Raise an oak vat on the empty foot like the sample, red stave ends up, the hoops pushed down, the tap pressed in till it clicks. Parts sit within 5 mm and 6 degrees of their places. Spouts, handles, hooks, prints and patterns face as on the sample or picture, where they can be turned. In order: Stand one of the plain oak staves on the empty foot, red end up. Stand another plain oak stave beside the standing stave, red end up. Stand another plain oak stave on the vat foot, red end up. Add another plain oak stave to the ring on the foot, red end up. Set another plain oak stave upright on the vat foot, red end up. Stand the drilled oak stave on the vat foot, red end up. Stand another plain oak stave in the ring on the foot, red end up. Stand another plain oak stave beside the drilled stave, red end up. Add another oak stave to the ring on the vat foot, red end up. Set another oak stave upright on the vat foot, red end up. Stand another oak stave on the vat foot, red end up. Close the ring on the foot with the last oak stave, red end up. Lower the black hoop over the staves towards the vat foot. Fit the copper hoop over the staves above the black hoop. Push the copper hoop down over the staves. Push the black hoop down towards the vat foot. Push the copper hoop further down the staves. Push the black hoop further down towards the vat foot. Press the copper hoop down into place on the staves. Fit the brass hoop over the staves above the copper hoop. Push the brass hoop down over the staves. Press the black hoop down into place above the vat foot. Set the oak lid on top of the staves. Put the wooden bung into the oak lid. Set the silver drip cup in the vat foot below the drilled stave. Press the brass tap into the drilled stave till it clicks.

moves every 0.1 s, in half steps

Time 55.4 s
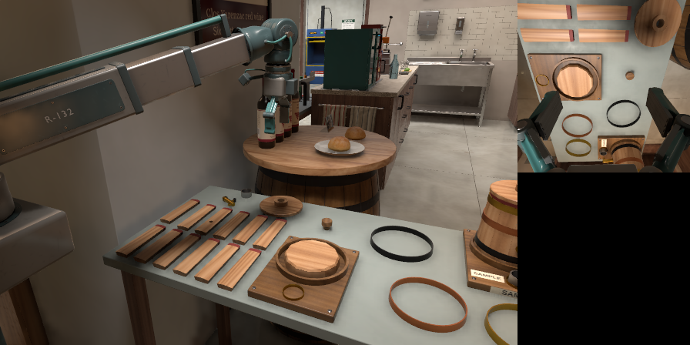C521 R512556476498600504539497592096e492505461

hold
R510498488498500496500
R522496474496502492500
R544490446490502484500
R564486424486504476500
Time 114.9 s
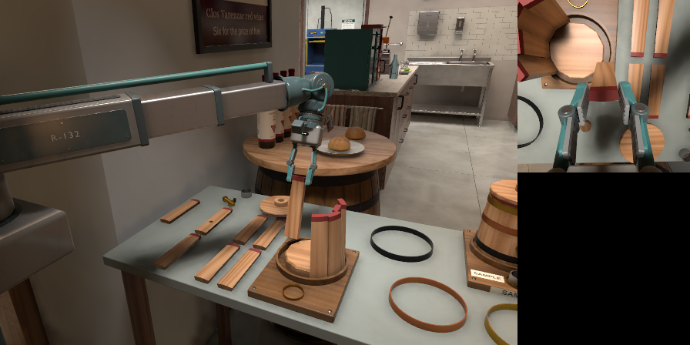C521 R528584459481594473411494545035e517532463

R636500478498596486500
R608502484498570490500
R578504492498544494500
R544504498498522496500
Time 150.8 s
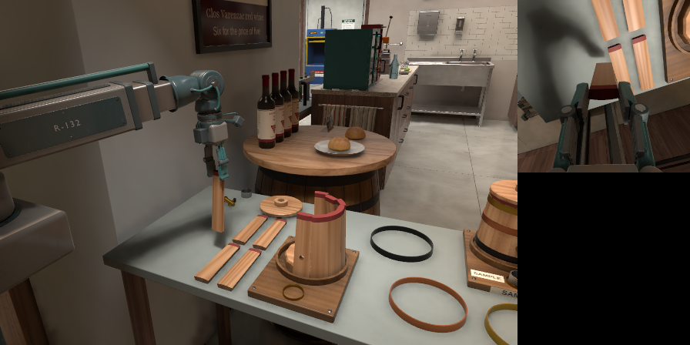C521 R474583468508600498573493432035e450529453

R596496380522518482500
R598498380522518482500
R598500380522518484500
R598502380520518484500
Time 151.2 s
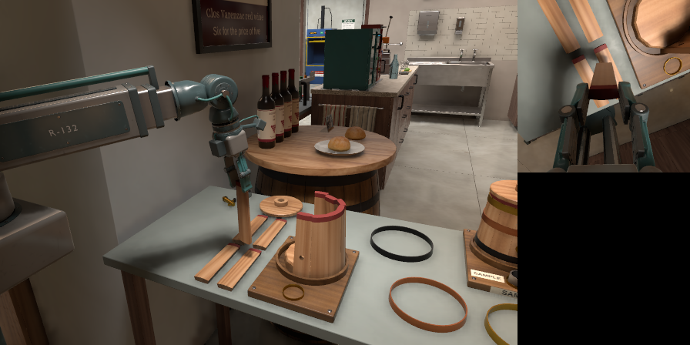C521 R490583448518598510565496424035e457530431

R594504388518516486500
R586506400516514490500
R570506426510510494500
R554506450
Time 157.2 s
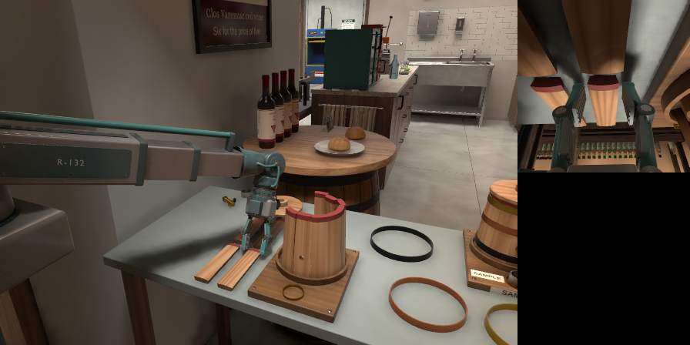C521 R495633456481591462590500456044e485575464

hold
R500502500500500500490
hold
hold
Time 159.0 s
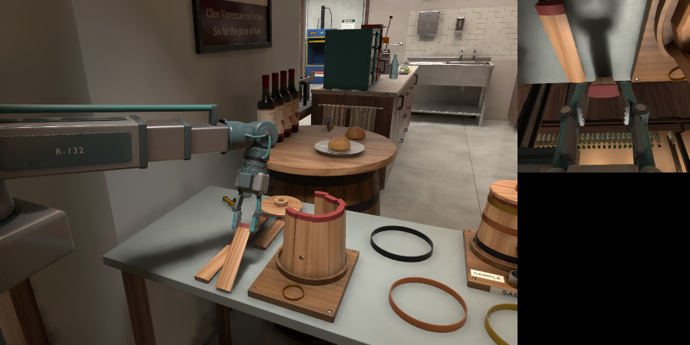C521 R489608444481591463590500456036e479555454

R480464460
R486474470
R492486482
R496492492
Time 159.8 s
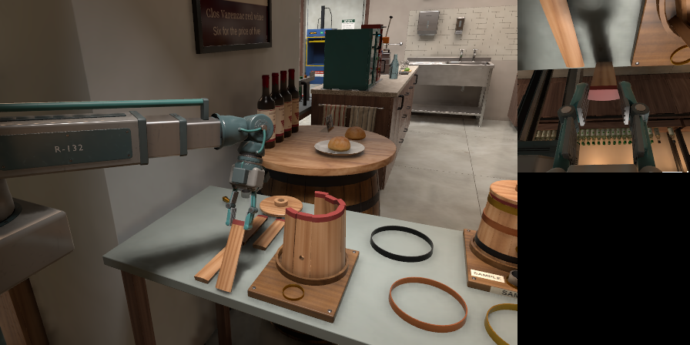C521 R487604439481591462590500456036e476550449

hold
hold
hold
R502484500502504496500
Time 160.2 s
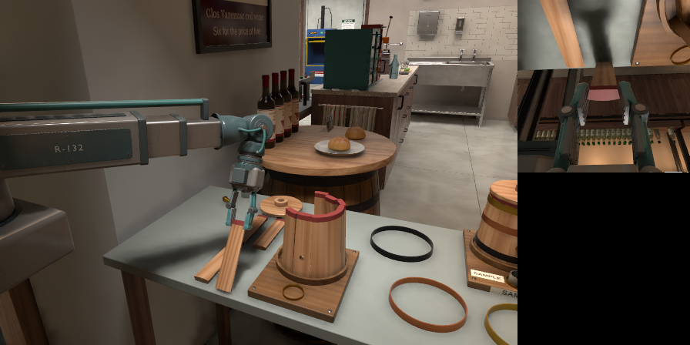C521 R487604439481591462590500456035e476550449

R504464500504510490500
R508438502504524478500
R514426506504540468500
R528430514502562456500
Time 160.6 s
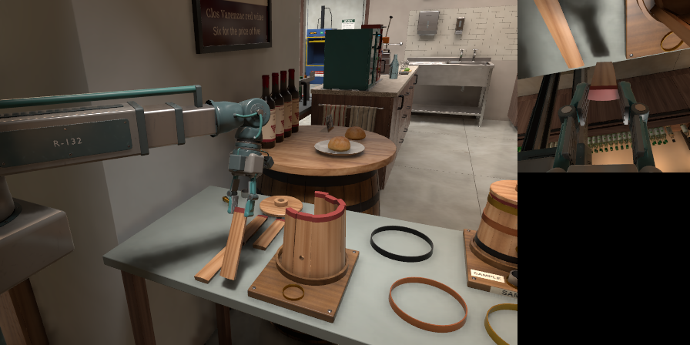C521 R489594440488594467581490443035e474542447

R540444524498580448500
R548458532496594444500
R552468536498602444500
R554474536500606446500
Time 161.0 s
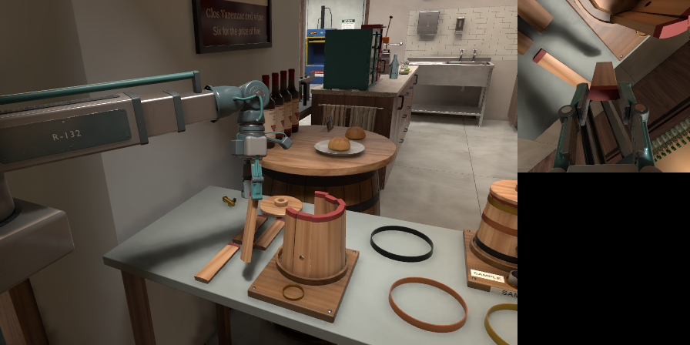C521 R497587445501595469534470411035e474534450

R556480536502608448500
R558486538502610450500
R558492538504610454500
R560494538506612456500
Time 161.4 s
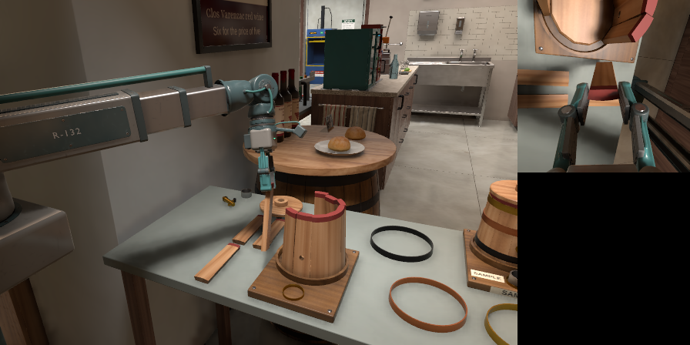C521 R506584451508594467467471410035e479532456

R560494538508612460500
R562496538510614462500
R562496538512612464500
R562498538512608470500
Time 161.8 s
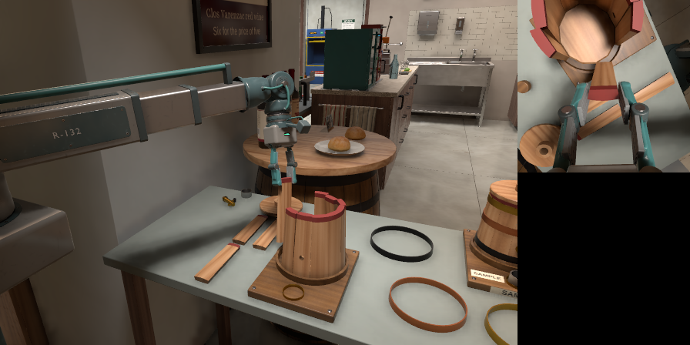C521 R516584458507594468415489449035e490532462

R562500538512598474500
R556502538508576482500
R548504532504552488500
R530502522502528494500
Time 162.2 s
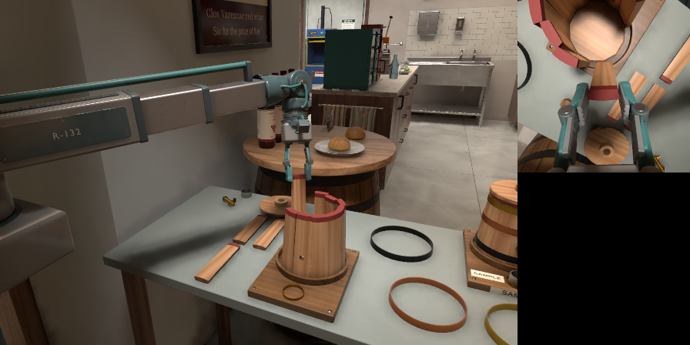C521 R526584464503595470401500488035e501531468

R516502512
hold
R500500500500502500500
hold
hold
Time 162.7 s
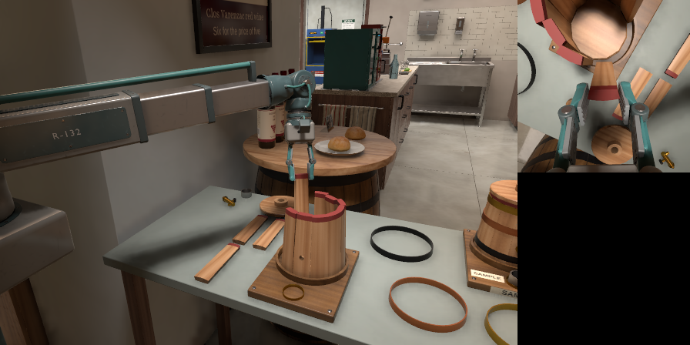C521 R527584465503595470400500492035e504531469

hold
R504504500
R508508498
R514518496
R516524494
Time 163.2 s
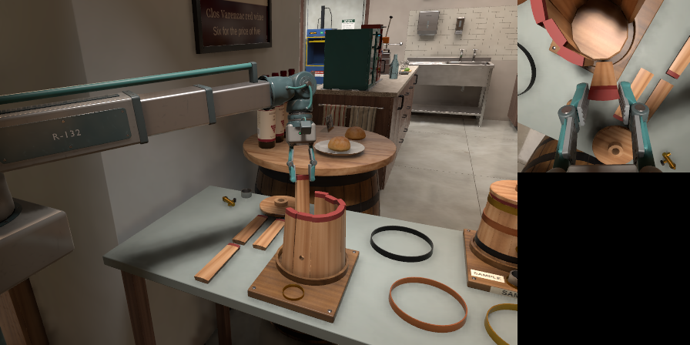C521 R528585465503595470400500492035e505532469

R514528492502500500500
R510528490506500500500
R506524486510500500500
R502520482514500500500
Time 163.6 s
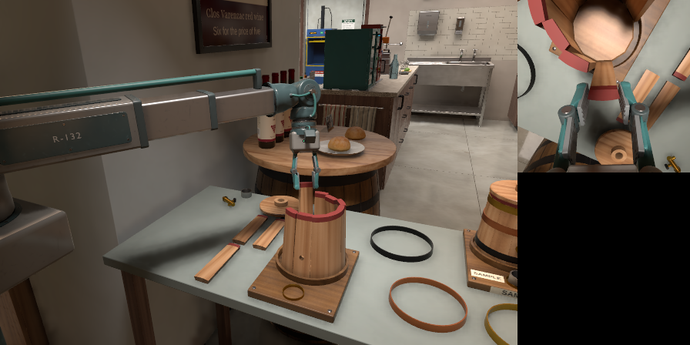C521 R530590463502596473400500492035e506536466

R502516482514500502500
R500512484512500500500
hold
R500504496504500500500
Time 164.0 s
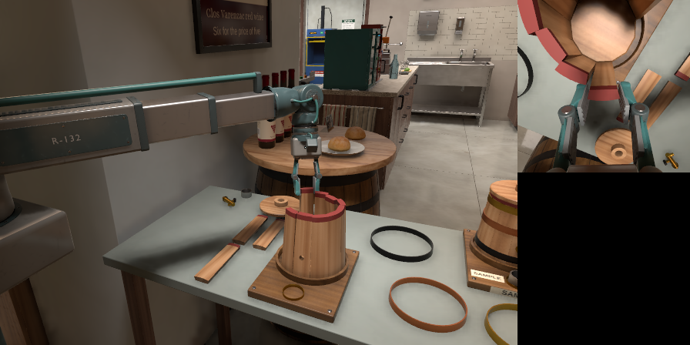C521 R530592460502598479400501492035e506537460

hold
hold
hold
hold
R500498500500500500513
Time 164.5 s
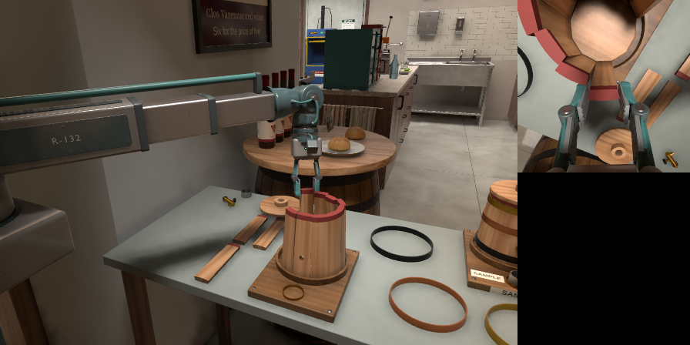C521 R530593460502598480400500492035e507537460

hold
hold
R500500500
hold
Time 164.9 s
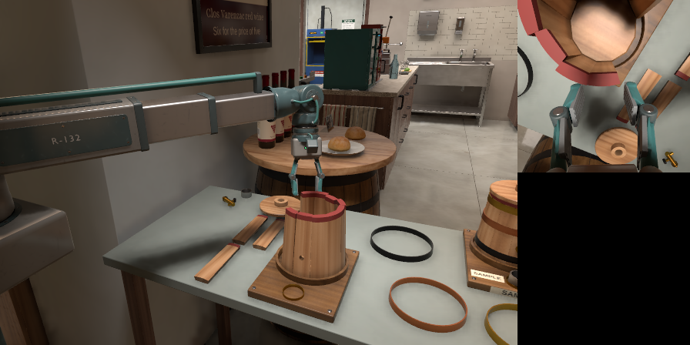C521 R530592460502598480400500492048e507537460

hold
R500494500
R500480500
R496468508498488504500
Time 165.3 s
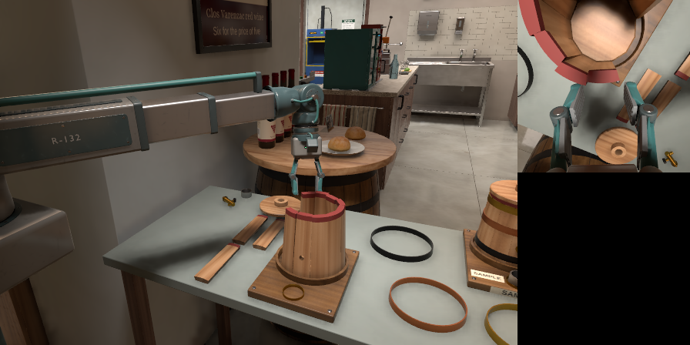C521 R530591460502598480400500492048e507536460

R490462522498470508500
R484470542496444516500
R478486560494420524500
R474506570494404530500
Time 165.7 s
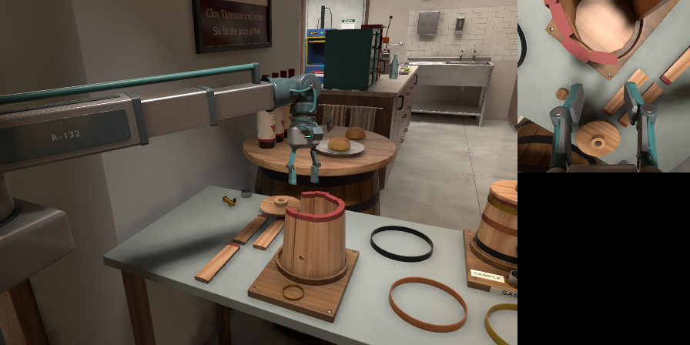C521 R528586466500598479406493467048e506532466

R474526570494396534500
R476542564496394536496
R478554556498392538500
R480564550498392540500
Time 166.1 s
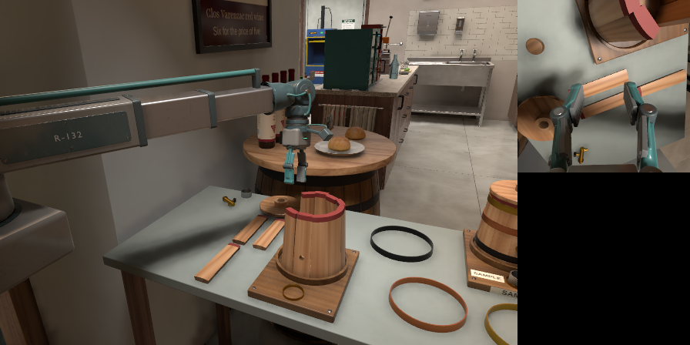C521 R523592477495596474445475420046e505538478

R480570548500392540500
R482574548502394542500
R482574546504396542500
R482574546506396544500
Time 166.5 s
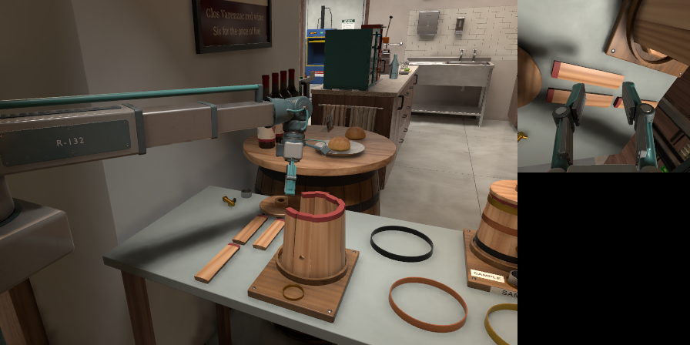C521 R520604485490595469508470405044e506549488

R482574546506396546500
R482574548508396546500
R482574548510396548500
R482566544510406544500
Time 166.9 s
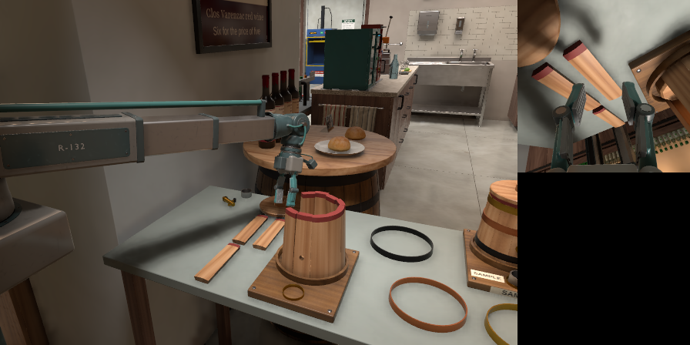C521 R517617493485592465566483427044e506561497

R486554534508424538500
R490536524506448526500
R496520512504472514500
hold
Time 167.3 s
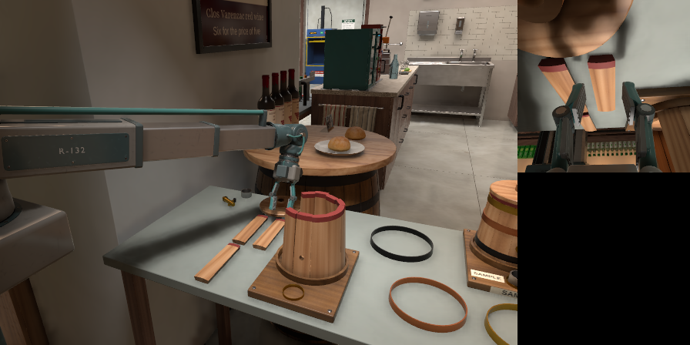C521 R515624497482591462589499455044e507568503

R500502500
hold
hold
R500506500
R500514500
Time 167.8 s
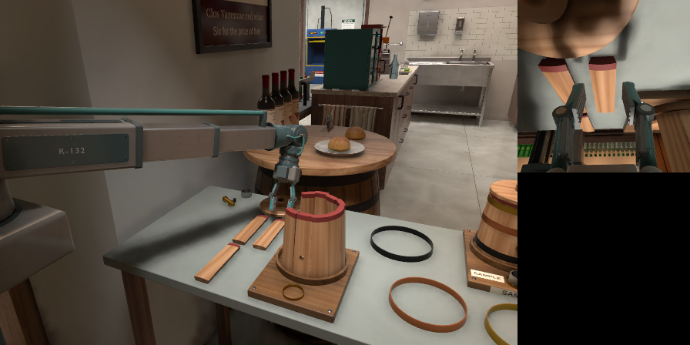C521 R515625497482591462590500456044e507569503

R500530500
R500542500
R500544500
R500538500
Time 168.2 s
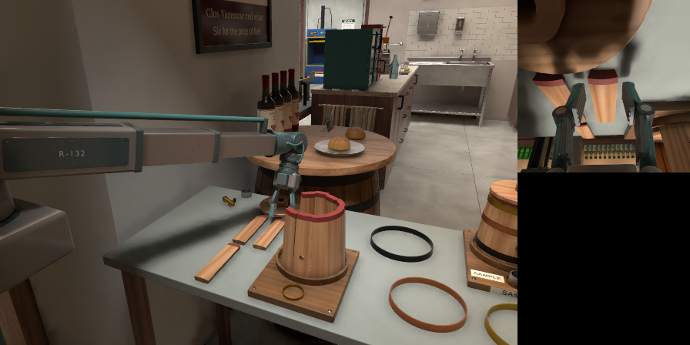C521 R515631497482591462590500456044e507574503

hold
R500512500
hold
R500500500500500500490
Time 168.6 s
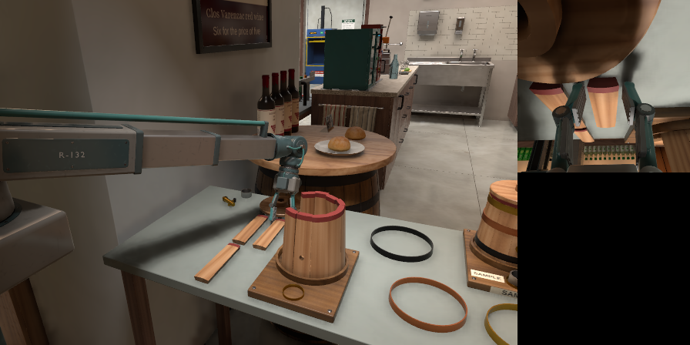C521 R515633497482591462590500456044e507577503

hold
hold
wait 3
R500498500
R498486498
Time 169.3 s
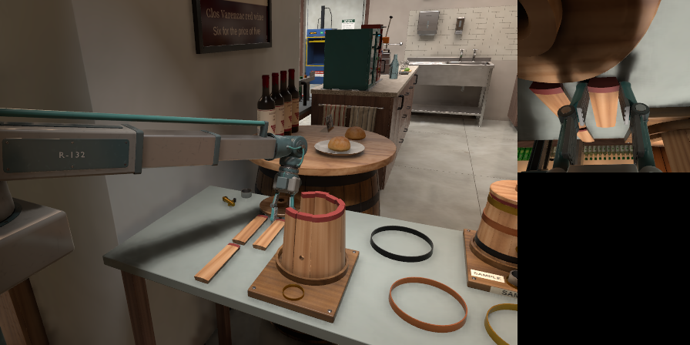C521 R515633497482591462590500456036e507576503

R498472496
R494448490
R492428482
R486416472
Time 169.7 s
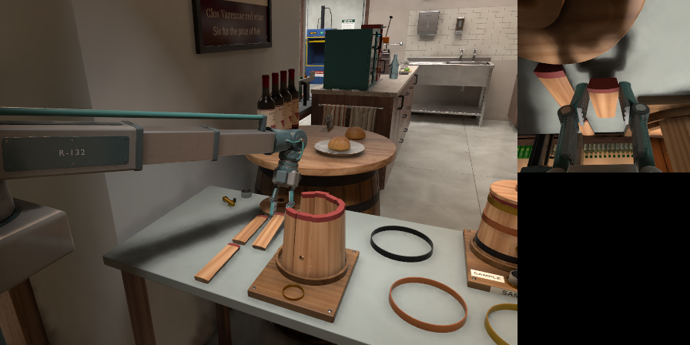C521 R514626496482591462590500456036e506570502

R482412464
R478418456
R476424452
R474438450
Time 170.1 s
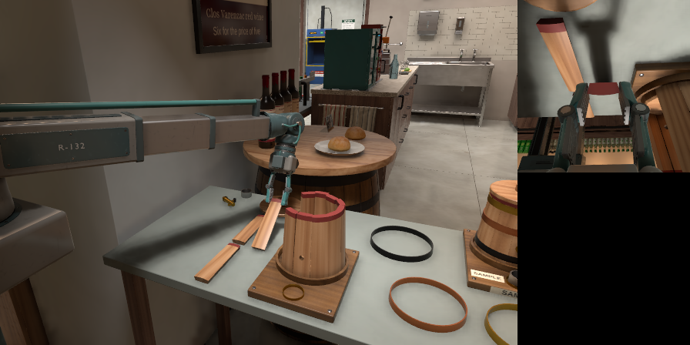C521 R511612489482591462590500456036e502558495

R476450452
R480464460
R486474470
R492484482
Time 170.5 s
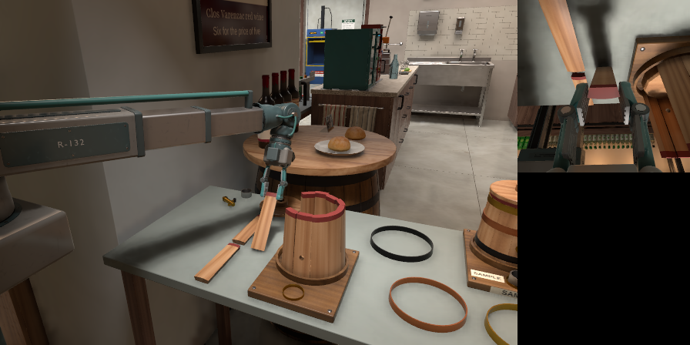C521 R508605482482591463590500456036e498551488

hold
hold
R500500500498500500490
R500500500498500500490
